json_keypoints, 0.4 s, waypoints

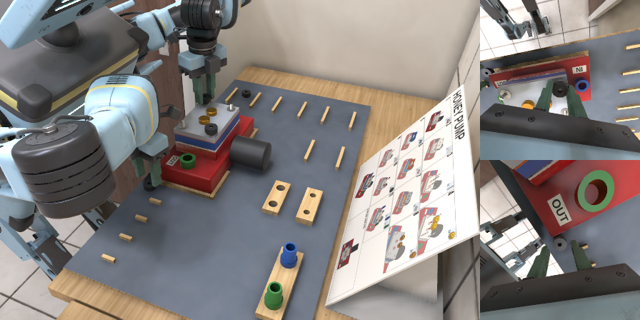R 276 -10 49, 0 0 -100, 97 -24 0, 42. L 309 218 143, 0 0 -100, 40 92 0, 27. Base. Camera 714 -551 626, -29 73 -62, 92 38 1
{"right": {"points": [275.5, -10.0, 169.4, 245.8, -2.7, 49.3, 305.6, -17.8, 49.4]}, "left": {"points": [308.7, 218.1, 263.2, 318.4, 239.5, 143.3, 299.7, 196.5, 143.2]}, "base": [0.0, 0.0, 0.000]}

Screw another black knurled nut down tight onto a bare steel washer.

{"right": {"points": [275.1, -10.3, 169.8, 245.4, -3.0, 49.7, 305.2, -18.1, 49.9]}, "left": {"points": [308.5, 217.8, 263.4, 328.6, 222.5, 143.4, 288.8, 212.4, 143.3]}, "base": [0.0, 0.2, 0.000]}
